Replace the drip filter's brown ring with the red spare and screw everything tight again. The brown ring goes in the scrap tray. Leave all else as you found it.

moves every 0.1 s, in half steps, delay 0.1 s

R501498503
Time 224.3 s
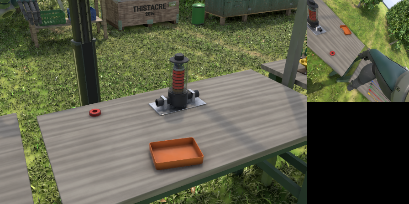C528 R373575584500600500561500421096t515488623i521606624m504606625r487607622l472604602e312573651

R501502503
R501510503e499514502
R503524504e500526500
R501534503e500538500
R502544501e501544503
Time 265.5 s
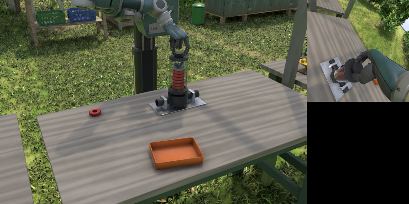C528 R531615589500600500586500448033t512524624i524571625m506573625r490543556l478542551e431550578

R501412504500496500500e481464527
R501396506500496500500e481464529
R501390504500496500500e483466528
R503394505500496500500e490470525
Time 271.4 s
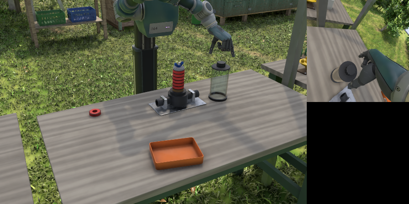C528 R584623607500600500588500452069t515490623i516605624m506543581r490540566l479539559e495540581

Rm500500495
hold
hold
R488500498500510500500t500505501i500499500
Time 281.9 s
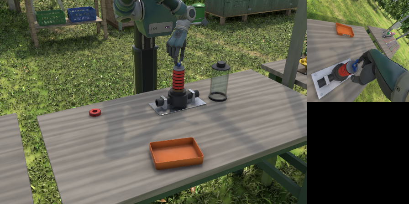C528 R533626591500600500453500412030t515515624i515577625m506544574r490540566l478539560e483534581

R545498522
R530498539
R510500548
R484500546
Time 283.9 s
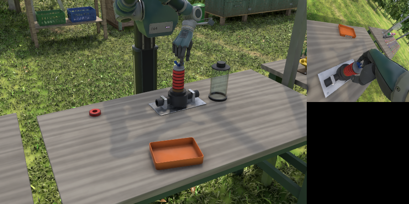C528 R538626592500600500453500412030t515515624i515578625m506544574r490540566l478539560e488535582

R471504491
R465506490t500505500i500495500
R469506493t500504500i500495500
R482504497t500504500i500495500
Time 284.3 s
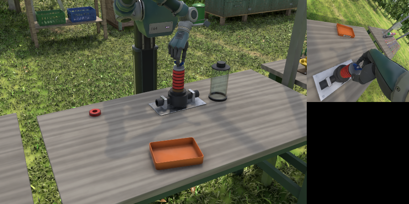C528 R533627590500600500453500412023t515520624i515573625m506544574r490540566l478539560e484535580

Rt500504500i500495500
Rt500504500i500495500
Rt500504500i500495500
Rt500504500i500494500
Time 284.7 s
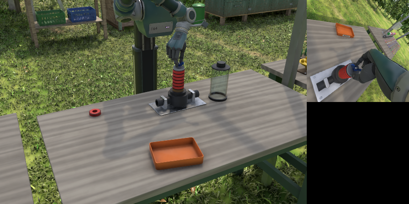C528 R531628589500600500453500412016t516525624i515568626m506544574r490540566l478539560e482535580

Rt499504500i500494500
Rt499504500i500494500
Rt499505500i500494500
Rt500505500i501494500
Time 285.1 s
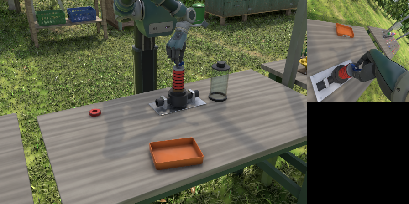C528 R531628589500600500453500412009t515529624i515562626m506544574r490540566l478539560e482535580

Rt500505500i500499500
Rt501504499i501494498l501500499
R502500502t501508497i501489496m500500497r500500497l501501498
Rt501510496i502487495l501500497
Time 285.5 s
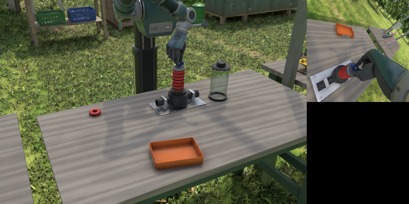C528 R531628589500600500453500412005t515531625i515560626m506544574r490540566l479539559e482535580

R502496502i502488496m500500497r500500497l501500497
R504482503t502511497i502487496m500500497r500500497l501500497
R504468503t502512497m500500497r500500497
R502460502m500500497r500500497l500500498
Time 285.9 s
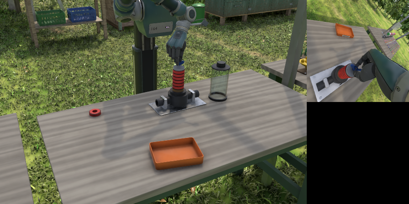C528 R531626589500600500453500412004t514532624i516559626m506544570r490540562l479539556e481535580

R501462504m500500497r500500497l500500498e484476511
R501476504m500500497l500500498
Rm500500497r500501497l500501498
hold
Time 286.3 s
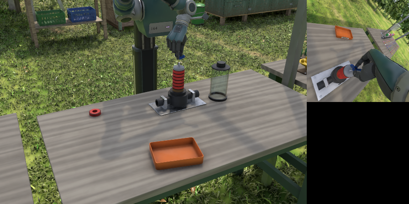C528 R531619589500600500453500412004t515532624i516558626m506544567r490540559l479539553e478530582

Rm500500497l500501499
R496500499
R475500490500502500500m500501498r500501499l500501499
R453502480500506500500
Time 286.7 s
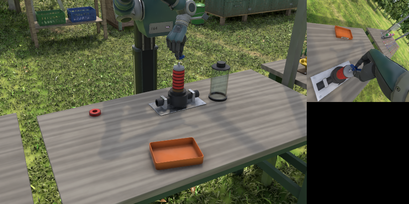C528 R531619588500600500453500412004t515532624i516558626m506544564r490541557l479541552e478530582

R439510476500508500500
R438524473500506500500r499501499
R443546474500506500500
R449566477500506500500e471534481
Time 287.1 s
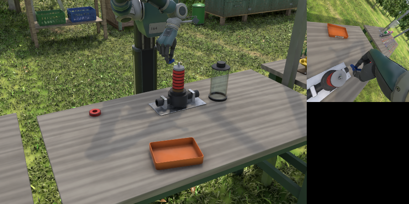C528 R518623582500600500449500414005t515532624i516558626m506545563r490542556l478541551e466532579

R449578477500506502500
R443582476498508502500
R441586476498506500500e451584465
R442586474500506500500e425612463
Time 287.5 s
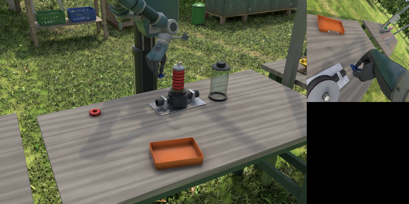C528 R506640577500600500445500417005t515532624i516558626m506545563r490542556l478541551e460541575

R440588474500508500500e419620474
R442586474498508500500e422610491
R447580477498506500500e426600504
R453572480498504502500e431588511
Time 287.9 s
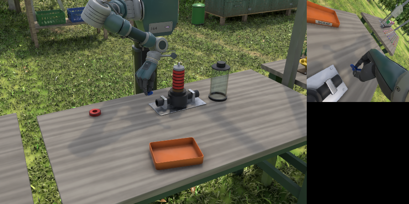C528 R494659571500600500440501420005t515532624i516558626m506545563r490542556l478541551e444564569

R462562484498504502500
R475556490
R488552496
R498550500e495546503
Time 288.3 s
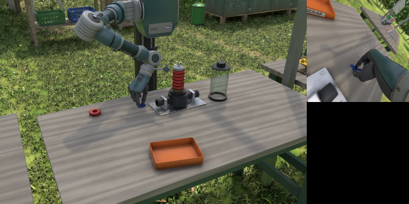C528 R486672568500600500439500421005t515532624i516558626m506545563r490542556l478541551e435578571

R500540502
R500526502
R502512500
hold
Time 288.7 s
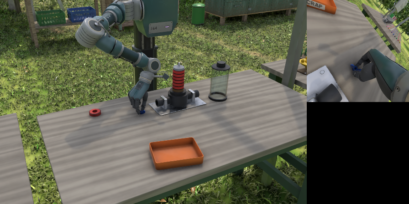C528 R486679567500600500438499421005t515532624i516558626m506545563r490542556l478541551e436585571

hold
R502500502t501506498i501494498
R502500502502502498500t500501500i500500501
Rt500499500i500501500
R502500502500500500500t500499500i500502500
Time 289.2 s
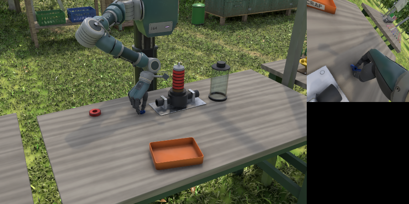C528 R486679567500600500438500422007t514530625i516558626m506545563r490542556l478541551e435585571

Rt500499499i499503499
R502496502t500498500i499504500
R501476504t500492500i499513500m500498503r500500503l500499502
R503454505500498500500t501487500i500517500m500499503r500499504l501498505
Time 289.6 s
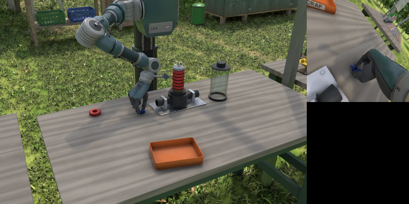C528 R486679567500600500438500421010t514528624i515561626m506545563r490542556l478541551e435585571

R509444506501488496500t501484500i500518500m500499507r501497504l500499504
R519448509501478492500t501483500i500517500m500500506r500499505
R525456510500470488500i500512500m500500506l500500502
R533464512500464486500t500494500m500500504r500500504e462486518
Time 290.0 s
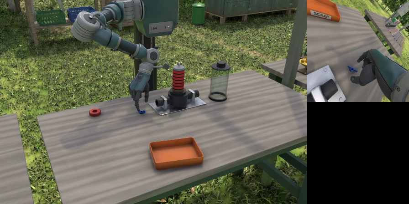C528 R489668568504600501447503415039t515509625i515583626m506544570r490540562l478540556e431579572

R538464515501454484500m500500503r500500502e447494526
R546458516501446480500r500500502l501500502e440490532
R550450516502440476500r500500502e430492543
R552446517500438476500e429496547
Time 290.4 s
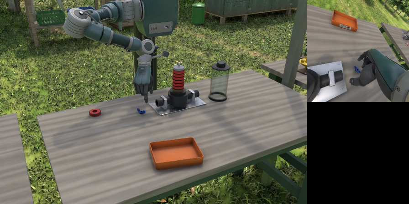C528 R498660571516599505480508402045t515506624i515588626m506544574r490540565l478540558e422577577

R550438515500438476500l500500501
R552434515502438476500l500499501
R554426515502438476500
R552420515502440476500
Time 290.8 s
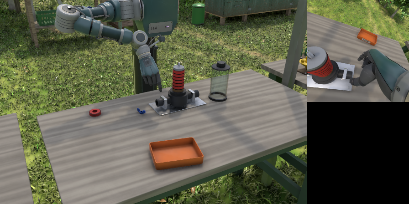C528 R508647574527595517527509404045t515506624i515588626m506544574r490540566l478539559e410574586

R548422514502444478500
R545432512501452480500
R539448511501462484500e500474502
R532462514500470486500e511478498
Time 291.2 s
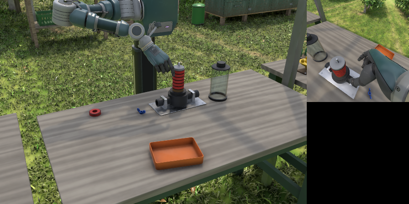C528 R518631577532590529562503421045t515506624i515588626m506544574r490540566l478539559e407568590

R533484522499480492500
R534504528501488496500
R535518532
R533520534500498498500
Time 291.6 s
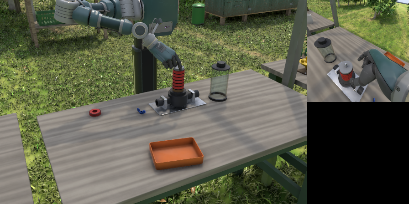C528 R525629582532588534572500431045t515506624i515588626m506544574r490540566l478539559e411565587

R529516533
R525510531
R517504519
hold
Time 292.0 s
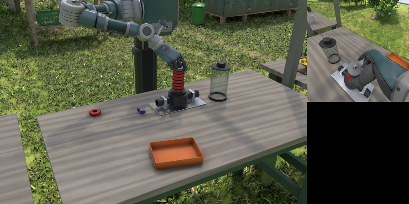C528 R531632588533588534572500431045t515506624i515588626m506544574r490540566l478539559e417568582

hold
hold
Rt500504500i500496500
hold
Rt500504500i500496500
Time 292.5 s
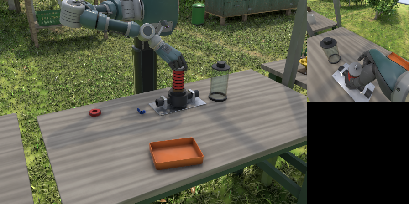C528 R531632588533588534572500431044t515506624i515587626m506544574r490540566l478539559e417568581

Rt500504500i500496500
Rt500504500i500496500
Ri500495500
Rt500503500i500495500
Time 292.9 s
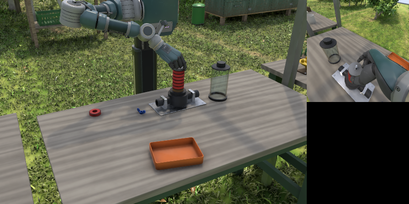C528 R531632588533588534572500431035t515512624i515581626m506544574r490540566l478539559e417568581

Rt500503500i500495500
Rt500504500i500495500
Rt500504500i500495500
Rt500501500i500498500
Rt500506499i500493499m500500499r500500499l500500499
Rt501513498i501487497m500500497r500500497l501500497
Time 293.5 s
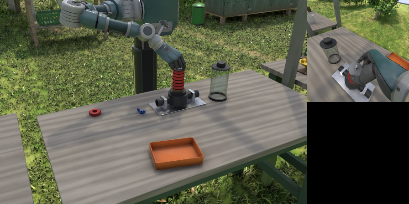C528 R531632588533588534572500431029t515515625i515575626m506544574r490540566l478539559e417568581

Rt501516497i502484496
R501486504i502485497m500500497r500500497l501501497
R501460504t501517497i502484497m500500497r500500497l501501497
R498444498500502502500m500500497r500500497e489462514
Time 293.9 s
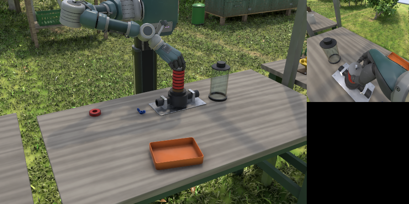C528 R531631588533588534572500431028t515516624i515574625m506544571r490540563l479539557e417567581

R492444488500506502500m500500497r500500497l500500498e485466520
R484460475500512500500m500500497r500500497l500500498e474482524
R474480459500518498500
R468504448500522500500m500500497r500501497l500501498
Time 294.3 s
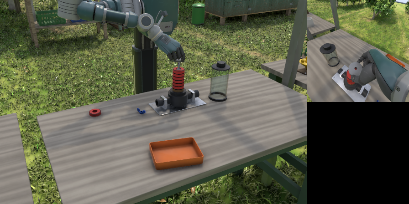C528 R529621585534588532569500427027t515516624i515574625m506544567r490540560l479540554e414561585

R467524446500524500500
R468546446500524500500
R468566448500524500500m500501498r499501499l500501499
R468578446500524502500
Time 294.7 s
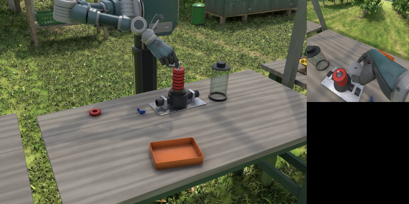C528 R523623574539588527557500418027t515516624i515574625m506544564r490541557l479541552e408566589

R468582446500524502500
R467582446500524500500r500502499
R467582446498524500500e498536500
R467582446498524500500e503534494
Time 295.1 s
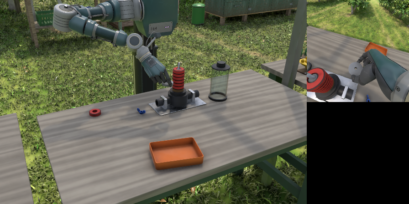C528 R515642561543588520541501409028t515516624i515574625m506545563r490542556l478542551e406575589

R467582446500524502500
R468578448500524502500
R471572453498522500500
R478564462498518500500
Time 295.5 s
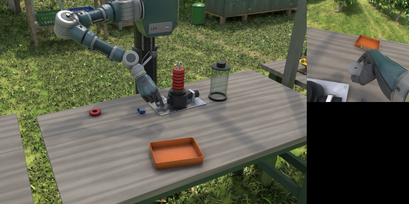C528 R508660548545588512524501403028t515516624i515574625m506545563r490543556l478542551e408582588

R484554475500512500500
R490550486500508500500e508538499
R497550495e506542503
R500544500e505542505
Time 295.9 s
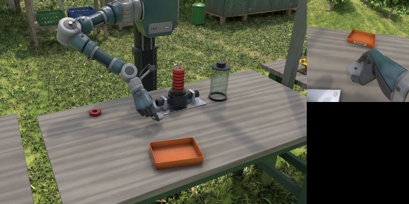C528 R505673542547588507515501401028t515516624i515574625m506545563r490543556l478542551e410590587

R502530500498500502500e501532506
R500518502e499526508
hold
hold
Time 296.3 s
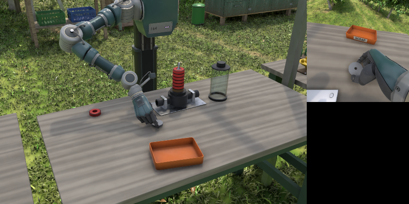C528 R505680541546588507514500401028t515516624i515574625m506545563r490543556l478542551e410597588

hold
Rt500508499i501491499
Rt500501500i500500501
R502500502t500499500i500501500
Rt500499500i500502500
Rt500499500i500503500
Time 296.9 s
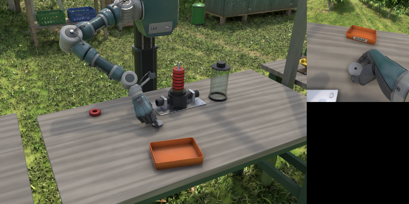C528 R504680541546588506514500401030t516515624i515575626m506545563r490543556l478542551e410597588

Rt500498500i500503500
Rt500491500i500511500m500499504r500499504l500499503
R499498504t499488500i499515499m500498507
R497478504t499487500i499515499m500499509r500498507l501498506e488498510
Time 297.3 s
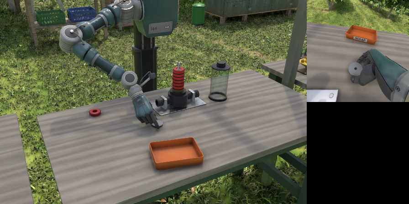C528 R504680541546588506514500401034t516512624i516579626m506544563r490543557l478541551e410597588

R495456503t499491500
R498448512500496498500t500501500i500499500m500501504r500501503l500500503
R505450521501492496500t500505500i500496500m500500502r500500502l500500502
R510452534503488492500m500500502r500500502l500500502
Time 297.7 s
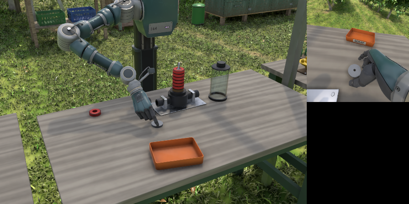C528 R504673542547588507515500401053t515500624i515592625m506543572r490541563l479539557e407595590

R516450547504484490500i500498500
R522442564504478487500
R527438580507472485500r500499501
R531444590507468483500
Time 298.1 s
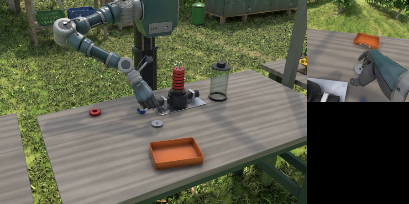C528 R507662552551585515526501404045t515505624i515588625m506543574r490541565l478539559e402590594

R533458593507468481500
R531472582507470483500
R527484571504476487500
R531496556504484490500
